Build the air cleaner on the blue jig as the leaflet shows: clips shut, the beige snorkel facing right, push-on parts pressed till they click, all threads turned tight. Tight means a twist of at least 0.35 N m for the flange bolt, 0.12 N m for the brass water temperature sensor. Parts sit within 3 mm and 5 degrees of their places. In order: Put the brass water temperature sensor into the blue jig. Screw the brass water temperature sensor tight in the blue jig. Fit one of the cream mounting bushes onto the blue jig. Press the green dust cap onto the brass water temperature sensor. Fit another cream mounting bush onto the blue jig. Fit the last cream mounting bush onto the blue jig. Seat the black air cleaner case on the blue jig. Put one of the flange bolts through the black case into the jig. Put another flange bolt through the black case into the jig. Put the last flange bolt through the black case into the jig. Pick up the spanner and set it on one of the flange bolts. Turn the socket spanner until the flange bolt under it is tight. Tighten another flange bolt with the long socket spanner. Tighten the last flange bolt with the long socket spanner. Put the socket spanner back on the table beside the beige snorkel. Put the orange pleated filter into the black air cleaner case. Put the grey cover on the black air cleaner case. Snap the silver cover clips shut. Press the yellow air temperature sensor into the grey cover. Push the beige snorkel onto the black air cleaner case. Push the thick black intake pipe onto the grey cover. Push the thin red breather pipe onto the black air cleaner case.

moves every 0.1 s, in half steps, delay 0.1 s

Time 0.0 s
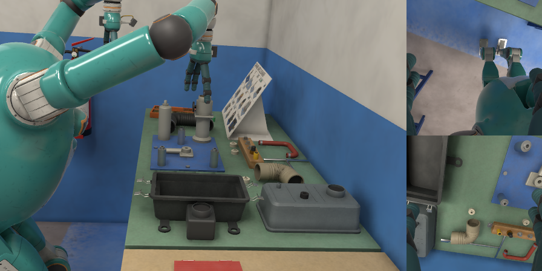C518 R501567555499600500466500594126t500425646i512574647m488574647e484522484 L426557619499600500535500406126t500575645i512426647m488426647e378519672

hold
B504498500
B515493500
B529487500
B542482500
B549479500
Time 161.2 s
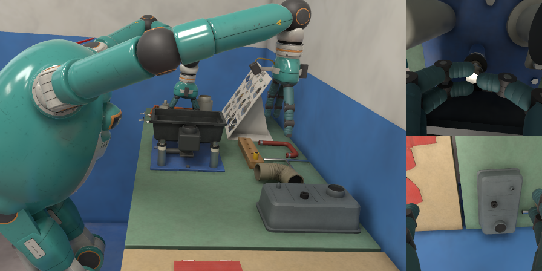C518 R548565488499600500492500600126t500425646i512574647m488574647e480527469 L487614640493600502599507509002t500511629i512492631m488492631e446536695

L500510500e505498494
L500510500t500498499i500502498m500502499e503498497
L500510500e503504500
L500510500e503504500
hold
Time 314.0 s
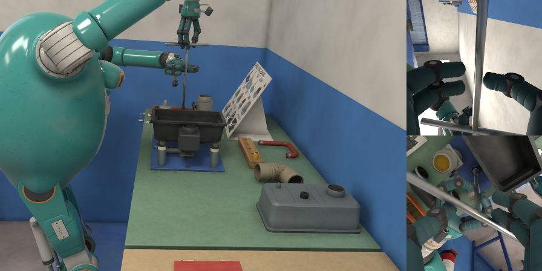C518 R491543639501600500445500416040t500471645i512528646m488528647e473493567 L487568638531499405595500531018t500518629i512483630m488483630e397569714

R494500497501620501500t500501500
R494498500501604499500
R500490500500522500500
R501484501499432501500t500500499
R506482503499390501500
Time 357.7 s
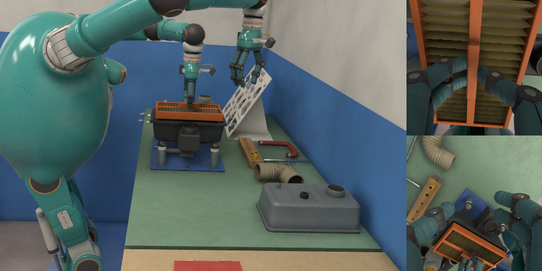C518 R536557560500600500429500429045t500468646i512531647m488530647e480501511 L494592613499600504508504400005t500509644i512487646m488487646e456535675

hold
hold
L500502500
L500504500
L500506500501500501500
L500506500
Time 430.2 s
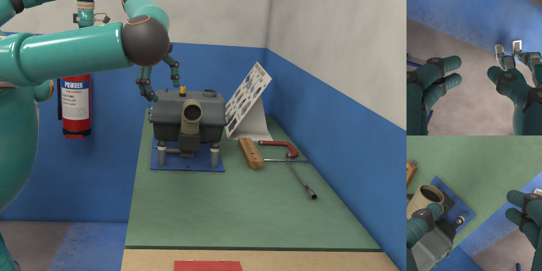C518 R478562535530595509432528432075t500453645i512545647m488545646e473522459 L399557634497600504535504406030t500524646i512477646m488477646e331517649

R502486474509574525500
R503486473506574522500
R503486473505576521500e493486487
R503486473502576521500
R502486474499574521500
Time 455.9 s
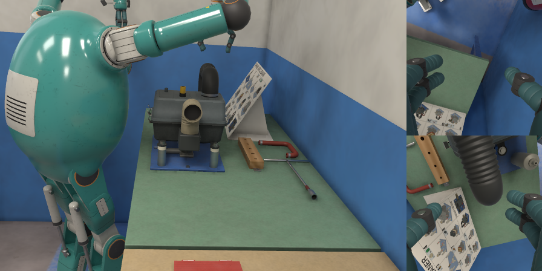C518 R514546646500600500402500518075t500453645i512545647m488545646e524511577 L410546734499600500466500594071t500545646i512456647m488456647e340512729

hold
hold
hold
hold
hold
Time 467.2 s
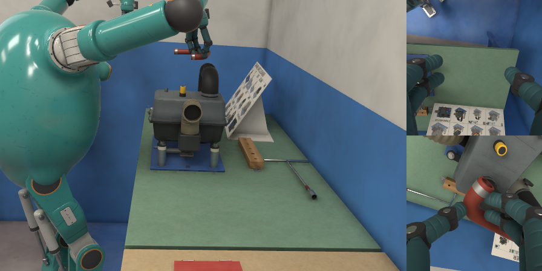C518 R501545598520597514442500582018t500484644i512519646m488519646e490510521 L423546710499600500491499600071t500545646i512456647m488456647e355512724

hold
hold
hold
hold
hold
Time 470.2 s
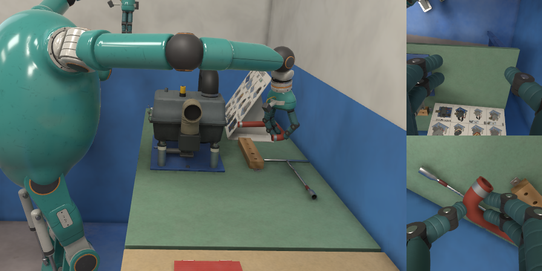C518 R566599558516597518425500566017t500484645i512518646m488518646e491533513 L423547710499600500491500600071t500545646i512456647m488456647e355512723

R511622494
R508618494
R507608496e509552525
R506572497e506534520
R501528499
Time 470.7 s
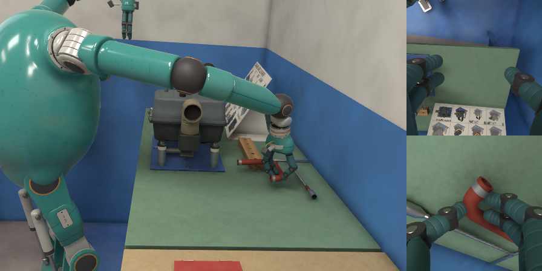C518 R568628556515597518424500565017t500484645i512518646m488518646e494548519 L423547710499600500491500600071t500545646i512456647m488456647e355512723

hold
R499498499500498500500
R500500500
hold
hold
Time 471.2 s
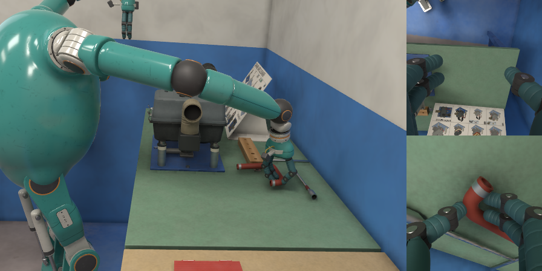C518 R568632556515597518424500565017t500484645i512518646m488518646e494550520 L423547710499600500491500600071t500545646i512456647m488456647e355512724

hold
hold
R500496500
R500494500
hold
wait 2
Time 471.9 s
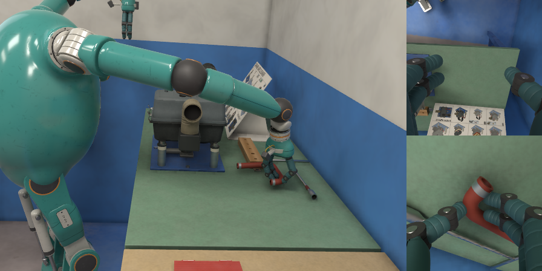C518 R568631556515597518424500565017t500484645i512518646m488518646e494550519 L423547710499600500491500600071t500545646i512456647m488456647e355512724

R500508500
R500514500
R500518500
R500516500
R499510501
hold
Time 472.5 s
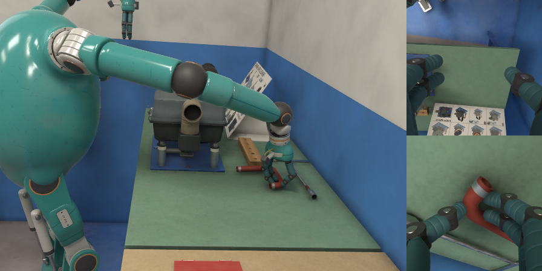C518 R568634556515597518424500565017t500484645i512518646m488518646e494552520 L423547710499600500491500600071t500545646i512456647m488456647e355512724

R500500500
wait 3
Rt500518492i500485494m500482492
Rt500501500i500499500m500499500
Rt500499500i500501500m500502500
Rt500498500i500502500m500503500
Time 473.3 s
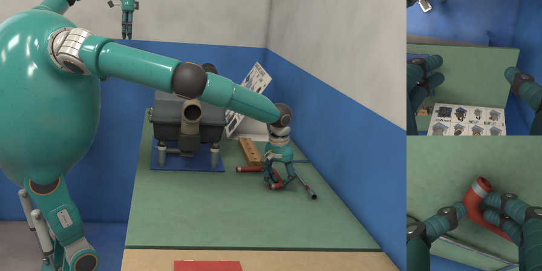C518 R568635556515597518424500565018t500483645i512518646m488518646e494552520 L423547710499600500491500600071t500545646i512456647m488456647e355512724

Rt500497500i500503500m500504500
Rt500491500i500508500m500508500
Rt500489500i500509500
Ri500506500
Rm500503500
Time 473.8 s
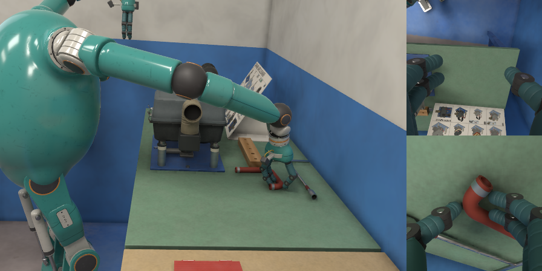C518 R568635556515597518424500565035t500474645i512526646m488526646e494552520 L423547710499600500491500600071t500545646i512456647m488456647e355512724

Ri500501500
hold
hold
R494456503
R486414509
R462398522
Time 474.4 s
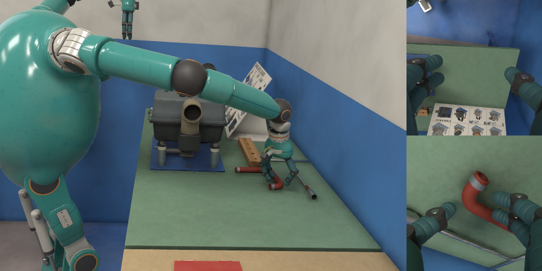C518 R568628557516597518424500565042t500470645i512529646m488529646e494550519 L424547710499600500491500600071t500545646i512456647m488456647e355512724

R435410537
R425412545
R425412548
R424410549
R422412548
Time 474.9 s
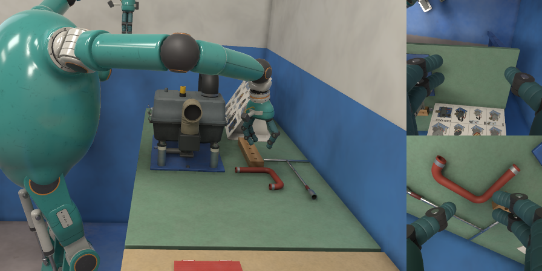C518 R550603568516597518424500565042t500470645i512529646m488529646e488533508 L423547710499600500491500600071t500545646i512456647m488456647e355512724

R422412548
R425412548
R425410548
R425412548
R425412548
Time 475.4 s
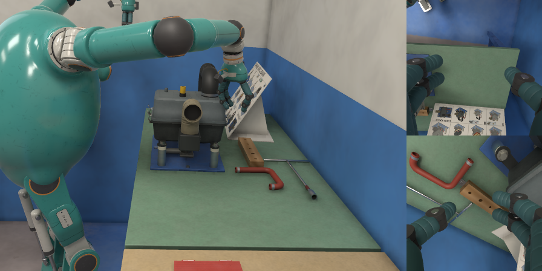C518 R529579581516597518424500565042t500470645i512529646m488529646e484523505 L423547710499600500491500600071t500545646i512456647m488456647e355512724

R424412549
R424412549e509474525
R425412548e512472534
R424412546e515472542
R429420543e514470543
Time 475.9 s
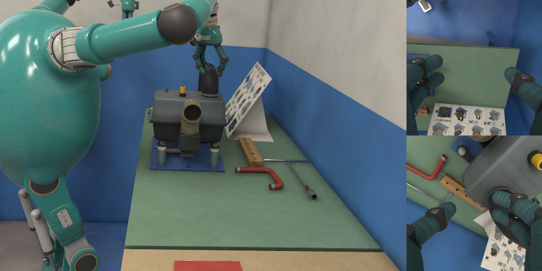C518 R511557592516597519424500565042t500470645i512529646m488529646e486517511 L423547710499600500491500600071t500545646i512456647m488456647e355512724

R457450528
R485482510
hold
hold
hold
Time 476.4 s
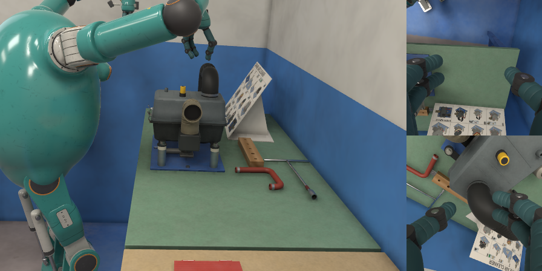C518 R501546599515597518424500565042t500470645i512529646m488529646e488512517 L423547710499600500491500600071t500545646i512456647m488456647e355512724

hold
hold
R501502499
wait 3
B499498502
B496494506
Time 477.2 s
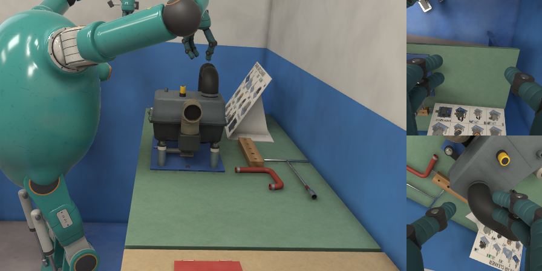C518 R501546598515597519424499565042t500470645i512529646m488529646e488512517 L423547710499600500491500600071t500545646i512456647m488456647e355512724

R500500500 B491488513
R500500497 B486481519
B481474525
B478470530
B477467533
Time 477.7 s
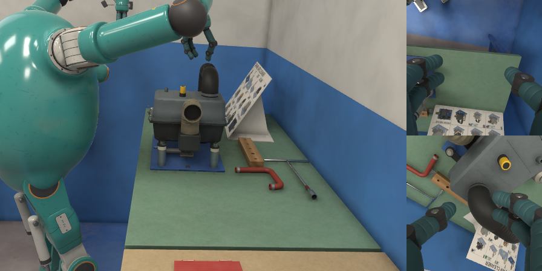C518 R501546596514597519420500560042t500470645i512529646m488529646e492512514 L417547703499600500486500599071t500545646i512456647m488456647e348512712

B476466534
B476466534
B476466534
B478469531
B481473527
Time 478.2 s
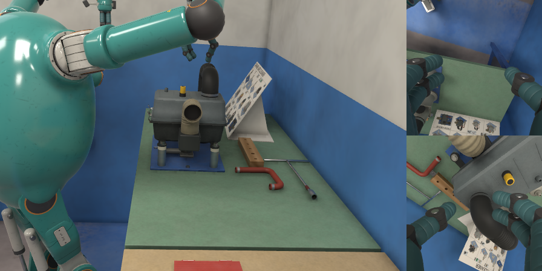C518 R501546588511597521413499550042t500470645i512529646m488529646e503512506 L403547684499600500473500596071t500545646i512456647m488456647e334512684

B484478523
B488484517
B493491510
hold
hold
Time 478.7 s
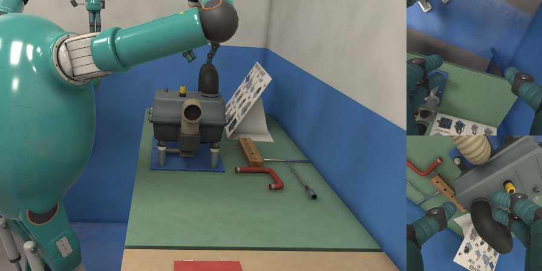C518 R501546584510597522410499543042t500470645i512529646m488529646e509512502 L397546671499600500466499594071t500545646i512456647m488456647e327512667

hold
hold
hold
hold
hold
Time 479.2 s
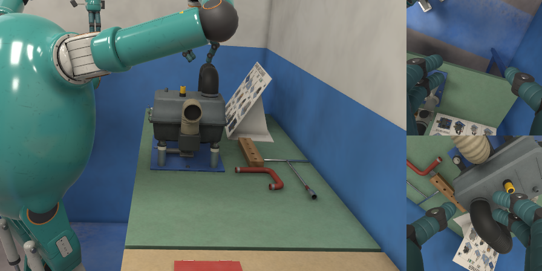C518 R501546584510597522410499543042t500470645i512529646m488529646e509512502 L397547672499600500466500594071t500545646i512456647m488456647e327512667

hold
R535534495496492499500
R572570488492484500500
R587586486490482502500
R586584488492482500500
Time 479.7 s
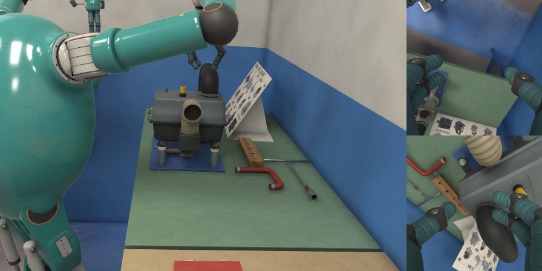C518 R508554583508598519407501537042t500470645i512529646m488529646e510516500 L396547672499600500466500594071t500545646i512456647m488456647e327512667

R585582489493482499500
R583582488492482500500
R583582488492482500500
R586584488492482500500
R583582488492482500500
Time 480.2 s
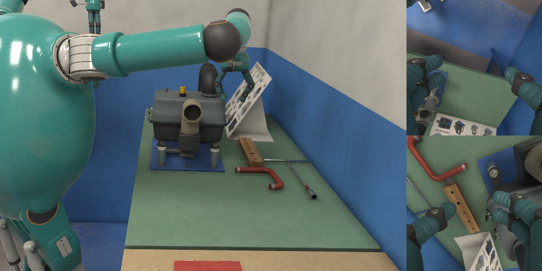C518 R531577579504599512402502521042t500470645i512529646m488529646e512524500 L397547672499600500466500594071t500545646i512456647m488456647e327512667

R585584489492482500500
R585582489492480500500e510532539
R585582489492480500500
R585582489493482499500
R580584488494482500500
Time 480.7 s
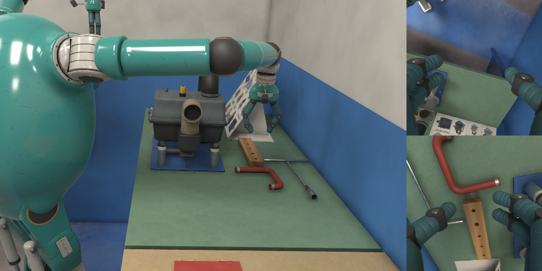C518 R554599575501600504400501503042t500470645i512529646m488529646e515534510 L397547672499600500466500594071t500545646i512456647m488456647e327512667

R566582491494486500500
R545578496494490500500
R523548499
hold
hold
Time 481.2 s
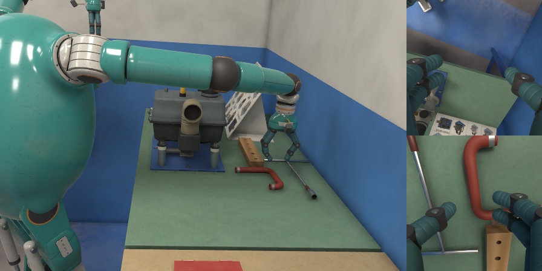C518 R569620573499600499400499491042t500470645i512529646m488529646e515547525 L397547672499600500466500594071t500545646i512456647m488456647e327512667

R500500500
hold
R500506500500498500500
R499530499500492500500
R498556496501488501500
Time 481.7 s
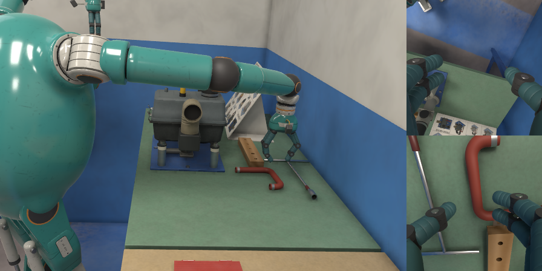C518 R570620573500600499400500491042t500470645i512529646m488529646e515547525 L397547672499600500466500594071t500545646i512456647m488456647e327512667

R500562497503490500500
R501554499
R500540500
R499528501
R500514500499500499500
